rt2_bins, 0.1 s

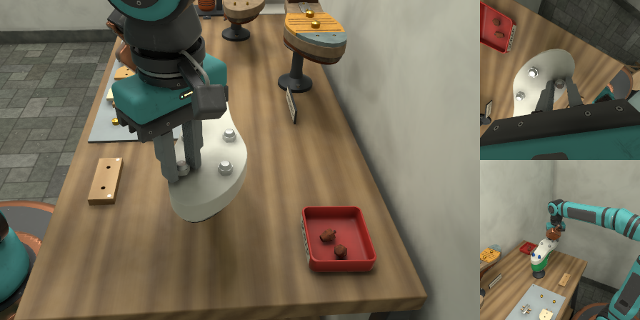R 521 -167 945, 0 0 -100, -77 -63 0, 24. Camera 561 -528 1263, 6 75 -66, 100 -7 1

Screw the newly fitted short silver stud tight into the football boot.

0 128 128 128 129 128 129 255
